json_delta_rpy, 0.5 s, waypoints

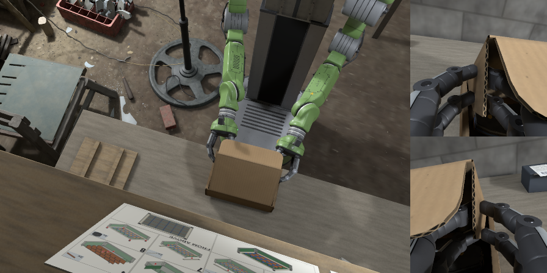R 588 -107 126, 98 10 -19, 8 -99 -13, 0, tips 19 -7 146, 18 7 147, -18 8 145, -18 -5 145. L 587 104 131, 98 -11 -19, -9 -99 14, 0, tips 18 6 146, 18 -8 146, -18 -10 146, -18 3 146. Base. Camera 1010 7 1400, -36 -13 -92, -31 95 -2

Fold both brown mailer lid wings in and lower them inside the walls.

{"right": {"position": {"x": -6.6, "y": 0.6, "z": -15.4}, "rotation": {"roll": -1.8, "pitch": -10.4, "yaw": 1.8}, "thumb": {"thumb_x": 0.0, "thumb_y": 11.0, "thumb_z": -5.7}, "index": {"index_x": 0.0, "index_y": -21.0, "index_z": -11.0}, "middle": {"middle_x": 0.0, "middle_y": -15.9, "middle_z": -7.0}, "ring": {"ring_x": 0.0, "ring_y": 14.4, "ring_z": -7.1}}, "left": {"position": {"x": -7.5, "y": 0.5, "z": -19.9}, "rotation": {"roll": 1.6, "pitch": -9.6, "yaw": -1.6}, "thumb": {"thumb_x": -0.1, "thumb_y": -11.6, "thumb_z": -5.8}, "index": {"index_x": 0.0, "index_y": 15.9, "index_z": -8.0}, "middle": {"middle_x": 0.0, "middle_y": 18.8, "middle_z": -8.8}, "ring": {"ring_x": 0.0, "ring_y": -17.0, "ring_z": -9.1}}, "base": {"forward": -0.1, "left": 0.0, "turn_left": 0.0}}
